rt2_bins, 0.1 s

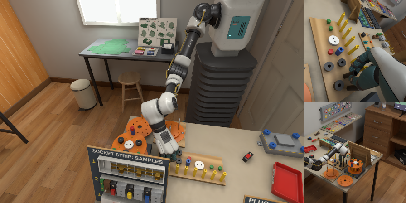R 591 -354 71, -1 0 -100, 81 59 -1, 8, tips 15 34 124, 24 55 126, 7 58 125, -10 40 65, -22 39 59. Base. Camera 954 -385 685, -76 -7 -65, -6 100 -4

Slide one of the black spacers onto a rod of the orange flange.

0 128 128 128 128 128 128 255 128 128 128 128 128 128 128 128 128 128 128 127 128 128 127 128 128 128
